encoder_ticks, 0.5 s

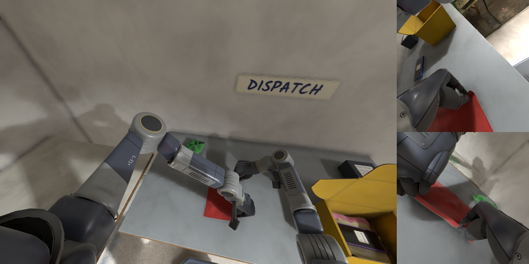R joints 25 38 -35 57 69 -87 -89, 514 -112 24, 0 21 -98, -1 98 21, 0, tips 15 39 125, 16 52 126, 7 45 62, -10 43 56, -22 42 51. L joints -3 83 -123 84 80 -32 8, 352 -110 23, 0 21 -98, -6 98 21, 0, tips 15 -38 125, 16 -53 126, 7 -45 63, -10 -43 56, -22 -42 51. Torso joints 617. Base. Head 10 42. Camera 117 14 685, 73 13 -67, 17 -98 0
2331,2475,1651,2698,2835,1057,1040,0,15,39,125,16,52,126,7,45,62,-10,43,56,-22,42,51,2014,2995,653,3009,2962,1680,2136,0,15,-38,125,16,-53,126,7,-45,63,-10,-43,56,-22,-42,51,617,0,0,2048,2162,2527

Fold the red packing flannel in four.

2328,2476,1651,2697,2836,1059,1042,0,16,52,121,18,42,122,7,45,63,-10,43,56,-21,42,51,2015,2996,652,3011,2961,1680,2137,0,16,-51,120,18,-41,122,7,-45,63,-11,-42,56,-22,-42,51,617,0,0,2048,2162,2527
